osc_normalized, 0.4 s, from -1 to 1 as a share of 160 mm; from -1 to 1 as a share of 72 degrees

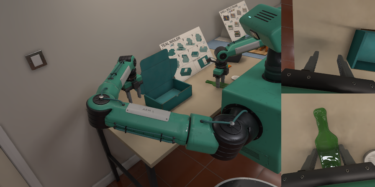R 488 -366 794, 0 -1 -100, 14 -99 0, 57. L 634 196 931, -1 0 -100, 0 -100 0, 50. Base. Camera -179 680 1543, 71 -46 -53, -62 -77 -17

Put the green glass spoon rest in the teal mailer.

[0.001, 0.000, 0.169, 0.000, 0.000, 0.000, 0.23, 0.000, 0.000, 0.000, 0.000, 0.000, 0.000, 0.09, 0.000, 0.000, 0.000]
